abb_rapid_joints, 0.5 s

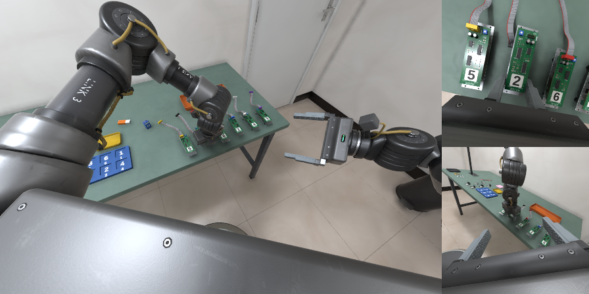R joints 35 50 -16 138 -58 5 -122, 425 -138 250, 26 92 -31, 90 -11 43, 110. L joints 103 7 -128 108 -66 -11 49, 514 161 29, 26 22 -94, 64 -76 0, 39. Torso joints 670. Camera 122 14 575, 56 11 -82, 19 -98 0
T_ROB_R: MoveAbsJ [35.4,50.3,-16.0,138.2,-58.3,5.1,-122.0], vmax, fine, tool0;
T_ROB_R: g_MoveTo 110.0;
T_ROB_L: MoveAbsJ [103.3,6.6,-128.3,108.5,-66.5,-11.4,49.3], vmax, fine, tool0;
T_ROB_L: g_MoveTo 39.1;
Set_torso [670.4];

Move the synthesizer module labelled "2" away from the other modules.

T_ROB_R: MoveAbsJ [35.5,50.3,-16.0,138.3,-58.4,5.0,-121.9], vmax, fine, tool0;
T_ROB_L: MoveAbsJ [110.1,12.9,-126.2,120.5,-70.8,-6.6,63.6], vmax, fine, tool0;
T_ROB_L: g_MoveTo 29.3;
